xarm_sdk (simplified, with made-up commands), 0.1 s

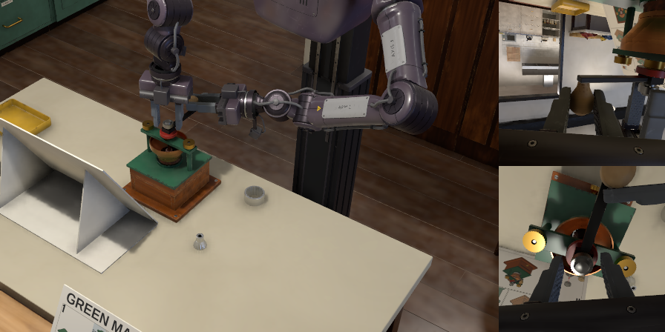R 467 -77 203, 0 0 -100, -49 87 0, 42. L 372 -87 206, 48 -87 -12, 88 48 0, 25. Base. Camera 1402 937 1200, -60 -49 -63, -65 76 3
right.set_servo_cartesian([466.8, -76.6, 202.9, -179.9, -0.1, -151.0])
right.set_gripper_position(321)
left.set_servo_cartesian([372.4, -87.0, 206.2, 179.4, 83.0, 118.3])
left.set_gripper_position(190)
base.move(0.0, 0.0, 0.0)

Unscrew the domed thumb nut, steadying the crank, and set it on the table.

right.set_servo_cartesian([466.6, -76.3, 203.3, -179.9, -0.1, -151.0])
right.set_gripper_position(105)
left.set_servo_cartesian([371.3, -87.0, 206.4, 179.2, 83.1, 117.8])
left.set_gripper_position(121)
base.move(-0.1, 0.0, 0.0)
